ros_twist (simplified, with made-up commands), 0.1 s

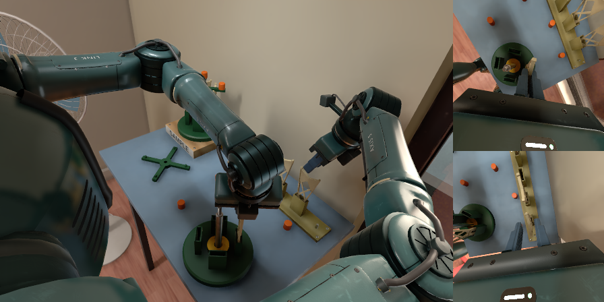R 605 -35 988, 1 38 -93, 100 -2 0, 25. L 390 -24 979, 23 28 -93, 76 -65 0, 5. Base. Camera 120 -270 1430, 51 58 -64, 77 -63 4

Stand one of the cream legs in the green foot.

right_twist: {linear: {x: 0.000, y: 0.000, z: 0.000}, angular: {x: 0.00, y: 0.00, z: 0.00}}
right_gripper: {position: 0.025}
left_twist: {linear: {x: -0.001, y: -0.001, z: -0.095}, angular: {x: 0.03, y: 0.00, z: 0.01}}
left_gripper: {position: 0.000}
cmd_vel: {linear: {x: 0.000, y: 0.000}, angular: {z: 0.00}}
